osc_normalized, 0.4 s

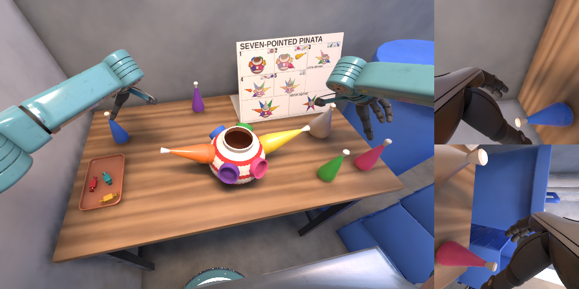R 420 -554 161, -62 -35 -71, 50 -87 -1, 89, tips 15 -5 125, 21 99 126, 4 98 126. L 667 213 166, 0 57 -82, -100 0 0, 88, tips 15 5 125, 22 -97 125, 4 -98 125. Base. Camera 137 -15 569, 60 -12 -79, -20 -98 0

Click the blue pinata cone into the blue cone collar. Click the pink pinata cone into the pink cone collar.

[-0.017, -0.010, -0.048, -0.015, 0.004, 0.000, -0.75, 0.000, 0.018, 0.000, 0.000, -0.019, 0.000, 0.000, -0.020, 0.000, 0.001, 0.020, -0.050, 0.000, 0.000, 0.000, -0.73, 0.000, -0.016, 0.000, -0.006, 0.026, 0.000, 0.000, 0.023, 0.000, 0.000, 0.000, 0.000]
